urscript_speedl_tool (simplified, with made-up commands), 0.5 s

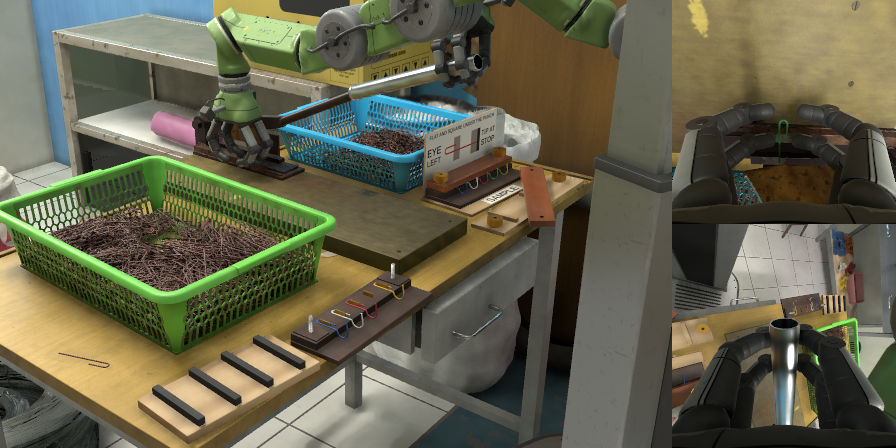R 190 341 1326, -16 77 -62, -65 -55 -52, 0, tips 19 -7 146, 18 2 145, -18 4 145, -18 -4 145. L -189 571 1571, 2 100 3, -79 0 61, 21, tips 18 20 131, 18 -17 131, -18 -17 130, -18 17 130. Base. Camera 621, 0 41 91, 100 1 0

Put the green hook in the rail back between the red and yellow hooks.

right: speedl(in_tool([0.000, 0.000, 0.000, 0.00, 0.00, 0.00]), a=5)
right: rq_move(255)
right: set_thumb([0.000, 0.000, 0.000])
right: set_index([0.000, 0.000, 0.000])
right: set_middle([0.000, 0.000, 0.000])
right: set_ring([0.000, 0.000, 0.000])
left: speedl(in_tool([-0.007, -0.002, 0.011, 0.00, 0.00, 0.00]), a=5)
left: rq_move(223)
left: set_thumb([0.000, -0.007, 0.000])
left: set_index([0.000, 0.003, -0.001])
left: set_middle([0.000, 0.002, 0.000])
left: set_ring([0.000, -0.002, 0.000])
set_base([0.000, 0.000, 0.000])
